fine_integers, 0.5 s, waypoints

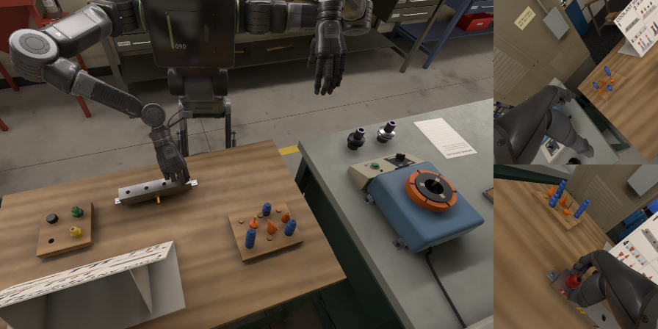R 425 -46 899, 0 0 -100, 88 47 0, 27, tips 15 26 125, 23 67 125, 6 68 125, -10 40 66, -21 39 60. L 335 351 1223, 0 0 -100, -100 0 0, 96, tips 15 12 123, 21 -106 124, 4 -106 125, -13 -107 122, -28 -104 102. Base. Camera 967 97 1640, -62 9 -78, 7 100 6
42549,-4583,89883,-16116,-26943,23,2712,1496,2573,12464,2349,6736,12540,579,6834,12495,-1007,3980,6604,-2119,3875,5972,33512,35136,122279,22200,-22223,-10,9600,1505,1200,12308,2108,-10564,12424,399,-10619,12530,-1253,-10690,12154,-2813,-10437,10222,0,0,0

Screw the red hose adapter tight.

42454,-4620,89883,-17366,-26165,46,711,1683,4301,11997,2230,5827,12329,609,6010,12293,-1012,3980,6589,-2104,3871,5876,33563,35160,122257,22193,-22215,-7,9600,1505,1200,12308,2108,-10564,12424,399,-10619,12530,-1253,-10690,12154,-2813,-10437,10222,5,0,0
